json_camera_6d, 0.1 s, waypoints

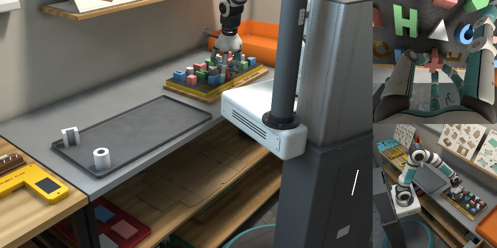R 158 -226 1531, 0 76 65, 100 -5 7, 33, tips 0 -24 147, 107 -34 135, 14 20 147, -15 20 146, -108 -35 134. Base. Camera 1410, -2 -88 -48
{"arm": {"position": [0.158, -0.226, 1.531], "rotation": [-0.086, -0.652, 0.753, 0.996, -0.053, 0.067], "gripper": 0.033, "thumb": [0.000, -0.024, 0.147], "index": [0.107, -0.034, 0.135], "middle": [0.014, 0.020, 0.147], "ring": [-0.015, 0.020, 0.146], "little": [-0.108, -0.035, 0.134]}, "base": [0.000, 0.000, 0.000]}

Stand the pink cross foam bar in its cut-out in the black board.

{"arm": {"position": [0.158, -0.223, 1.530], "rotation": [-0.086, -0.652, 0.754, 0.996, -0.054, 0.067], "gripper": 0.030, "thumb": [0.000, -0.023, 0.146], "index": [0.110, -0.035, 0.132], "middle": [0.014, 0.018, 0.146], "ring": [-0.014, 0.019, 0.146], "little": [-0.110, -0.036, 0.132]}, "base": [0.000, 0.000, 0.000]}
